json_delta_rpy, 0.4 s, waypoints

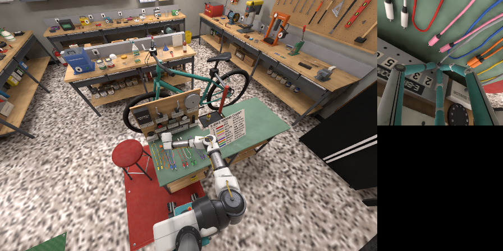R 713 10 46, 50 7 -86, -14 99 0, 5, tips 0 -19 198, 3 2 200, -4 1 200. Base. Camera 13 -27 1167, 57 -17 -80, -30 -95 -1

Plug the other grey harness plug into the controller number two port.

{"arm": {"position": {"x": 13.3, "y": 1.5, "z": 0.4}, "rotation": {"roll": -0.4, "pitch": 1.3, "yaw": 0.8}, "grip": 0.09, "thumb": {"thumb_x": 0.0, "thumb_y": 11.5, "thumb_z": -3.2}, "index": {"index_x": -18.2, "index_y": -10.0, "index_z": -9.0}, "middle": {"middle_x": 19.2, "middle_y": -9.1, "middle_z": -9.0}}}
